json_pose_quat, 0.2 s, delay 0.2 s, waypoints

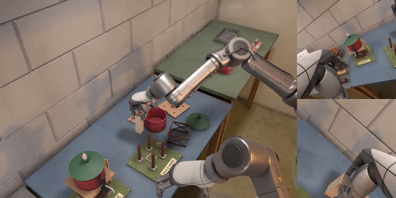R 803 -101 181, 0 0 -100, 98 -21 0, 13, tips 15 28 134, 16 68 136, 7 47 72, -11 44 63. L 556 302 330, 0 0 -100, -100 0 0, 104, tips 9 10 133, 25 -112 135, 6 -113 135, -11 -113 131. Base. Camera 558 683 969, 19 -74 -64, -97 -24 -1
{"right": {"position": [0.803, -0.101, 0.181], "rotation": [0.001, 0.778, 0.628, 0.002], "gripper": 0.013, "thumb": [0.015, 0.028, 0.134], "index": [0.016, 0.068, 0.136], "middle": [0.007, 0.047, 0.072], "ring": [-0.011, 0.044, 0.063]}, "left": {"position": [0.556, 0.302, 0.330], "rotation": [0.001, 0.708, -0.707, -0.001], "gripper": 0.104, "thumb": [0.009, 0.010, 0.133], "index": [0.025, -0.112, 0.135], "middle": [0.006, -0.113, 0.135], "ring": [-0.011, -0.113, 0.131]}, "base": [0.000, 0.000, 0.000]}

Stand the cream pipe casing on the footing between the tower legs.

{"right": {"position": [0.760, -0.050, 0.241], "rotation": [0.000, 0.791, 0.612, 0.000], "gripper": 0.000, "thumb": [0.016, 0.043, 0.131], "index": [0.018, 0.054, 0.132], "middle": [0.007, 0.048, 0.069], "ring": [-0.011, 0.046, 0.061]}, "left": {"position": [0.556, 0.301, 0.330], "rotation": [0.000, 0.708, -0.707, -0.001]}}
